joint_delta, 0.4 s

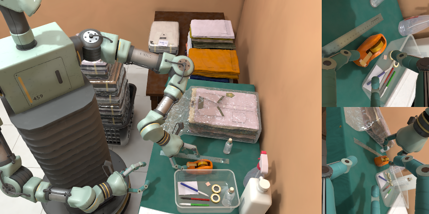R joints 27 8 -49 78 114 -54 -5, 433 178 77, 0 99 -17, 87 9 49, 77, tips 0 -47 147, 40 23 147, -41 23 147. L joints 69 52 -101 117 65 -115 -21, 502 370 94, 48 50 -73, 50 52 69, 66, tips 0 42 146, 36 -21 146, -35 -20 146. Torso joints 384. Camera 938 -85 1101, -55 39 -74, 58 81 0

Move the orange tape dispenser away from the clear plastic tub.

R500500500500500500500501t500500500i500500500m500500500 L456486480389352603451502t500500501i501499501m498499501
